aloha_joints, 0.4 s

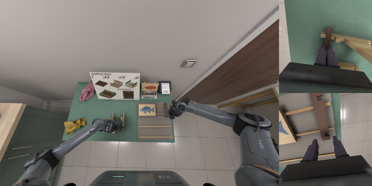R joints 50 46 -98 93 -52 -28 -51, 347 -258 920, 0 0 -100, 0 -100 0, 43. L joints 3 40 -52 97 -50 -55 14, 241 208 879, 0 0 -100, 100 1 0, 8. Torso joints 774. Base. Head 0 69. Camera 216 0 1801, 36 0 -93, 0 -100 0
[0.054, 0.703, -0.912, 1.702, -0.868, -0.954, 0.236, 0.09, 0.871, 0.804, -1.717, 1.619, -0.901, -0.492, -0.888, 0.46, 0.774, 0.000, 0.000, 0.000, 0.001, 1.199]

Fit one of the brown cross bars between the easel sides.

[0.058, 0.698, -0.927, 1.677, -0.833, -0.944, 0.208, 0.00, 0.871, 0.805, -1.717, 1.619, -0.901, -0.492, -0.888, 0.46, 0.774, 0.000, 0.000, 0.000, 0.001, 1.199]
